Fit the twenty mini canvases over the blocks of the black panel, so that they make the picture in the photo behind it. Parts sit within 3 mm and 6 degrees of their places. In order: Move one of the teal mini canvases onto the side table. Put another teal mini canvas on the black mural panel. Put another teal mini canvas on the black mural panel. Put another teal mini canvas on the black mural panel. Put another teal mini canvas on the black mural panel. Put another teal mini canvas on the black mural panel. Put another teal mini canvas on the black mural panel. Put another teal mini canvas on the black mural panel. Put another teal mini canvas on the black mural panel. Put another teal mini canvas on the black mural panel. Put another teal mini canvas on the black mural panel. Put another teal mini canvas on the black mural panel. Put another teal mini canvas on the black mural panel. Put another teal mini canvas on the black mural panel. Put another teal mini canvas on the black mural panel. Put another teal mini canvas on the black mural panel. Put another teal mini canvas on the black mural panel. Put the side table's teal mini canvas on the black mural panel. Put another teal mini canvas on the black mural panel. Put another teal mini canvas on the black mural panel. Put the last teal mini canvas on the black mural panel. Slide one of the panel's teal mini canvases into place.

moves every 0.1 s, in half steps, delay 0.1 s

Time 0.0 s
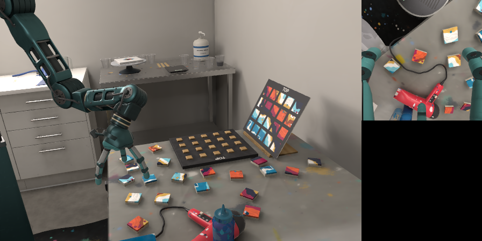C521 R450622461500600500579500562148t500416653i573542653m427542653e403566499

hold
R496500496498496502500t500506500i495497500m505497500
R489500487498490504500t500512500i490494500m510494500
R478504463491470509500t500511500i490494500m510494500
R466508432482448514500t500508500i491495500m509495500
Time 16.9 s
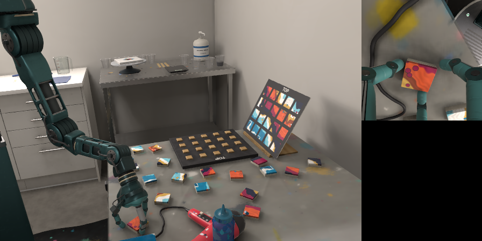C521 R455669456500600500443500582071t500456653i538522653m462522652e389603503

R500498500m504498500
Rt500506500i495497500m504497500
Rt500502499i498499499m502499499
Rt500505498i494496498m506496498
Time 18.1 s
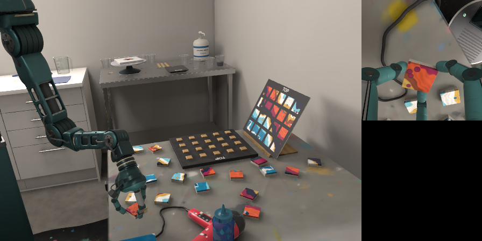C521 R455655459500600500442501581058t500464652i532519652m467519652e387603504

R493466608500488500500
R490472622500486502500
R490472624502484502500
R492472622502484500500
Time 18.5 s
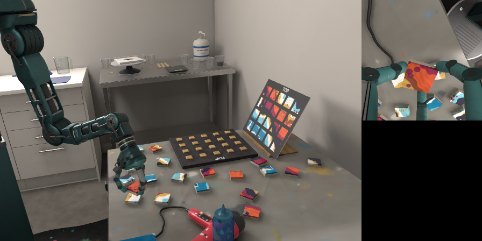C521 R454648481500600499435501576058t500464652i532519652m467519652e381605512

R492472624502484500500
R492472624502486500500
R492472624502486502500
R494470624502484500500
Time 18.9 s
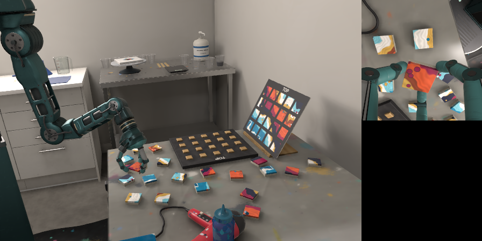C521 R452642507500600500427501568058t500464652i532519652m467519652e376606516

R494470624502484500500
R494472624500484500500
R494472624500486502500
R492474616502486502500
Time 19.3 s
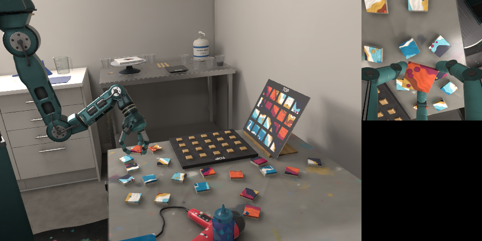C521 R450636532501600499420501559058t500464652i532519652m467519652e378606521

R494476602502488500500
R496484570502490500500
R497490540i491496498m509496498
hold
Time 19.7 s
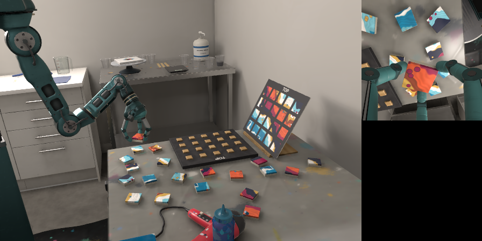C521 R449632551500600499415501553058t500464652i532519652m467519652e384604528

R500498502
hold
R500500500
E502499
E519489
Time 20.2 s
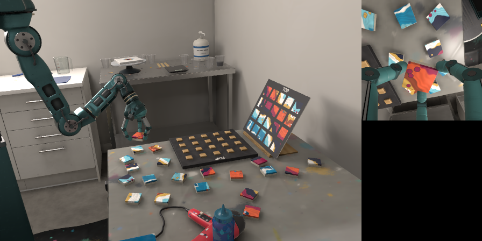C521 R448632552500600500415500553058t500464652i532519652m467519652e384604528

E548472
E580454
Rt500505499i491496498m509496498 E601442
Ri491496498m509496498 E603441
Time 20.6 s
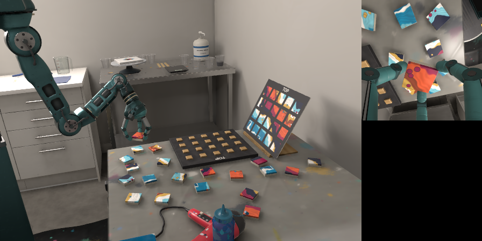C521 R449632552500600500415500553058t500464652i532519652m467519652e384604528

Ri491496498m509496498 E583452
Ri491496498m509496498
Ri491496498m509496498
Ri491496498m509496498
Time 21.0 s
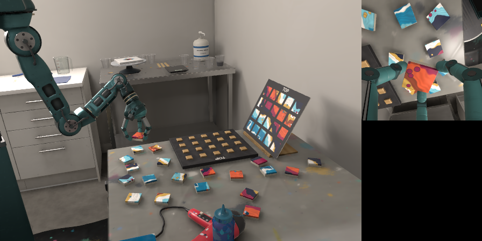C521 R449632552500600500415500553058t500463652i532518652m467519652e384604529

Ri491496498m509496498
Ri491496498m509496498
Ri491496498m509496498
Ri491496498m509496498
Ri491496498m509496498 B500500501
Ri491496498m509496498 B500500506
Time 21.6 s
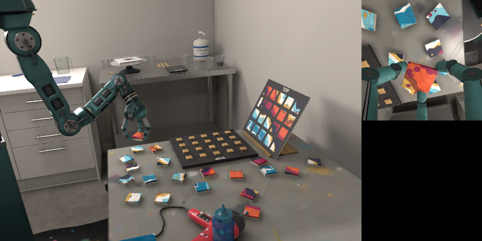C521 R449632552500600500415500553058t500463652i532518652m467519652e384604528

Ri491496498m509496498 B500500515
Ri491496498m509496498 B500500525
R499500502i491496498m510496498 B500500534
Ri491496498m510496498 B500500542
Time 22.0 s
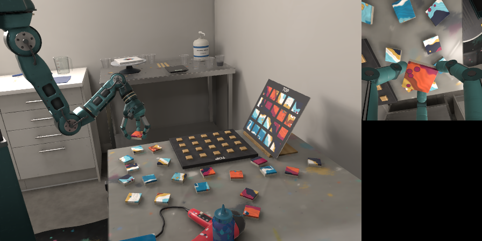C521 R446632556500600500413500549058t500463652i532519652m467519652e384604530

Ri491496498m509497498 B500500550
Ri491496498m509497498 B500500557
R499500501i491496498m509497498 B500500564
Ri491496498m509497498 B500500569
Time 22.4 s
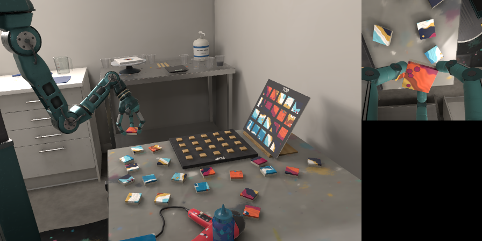C521 R437632570500600500406500535058t500463652i532519652m467519652e380604534

Ri491496498m509497498 B500500575
R500500500500498500500i491496498m509497498 B500500579
Ri491496498m510497498 B500500583
R500498500i491496498m510497498 B500500586
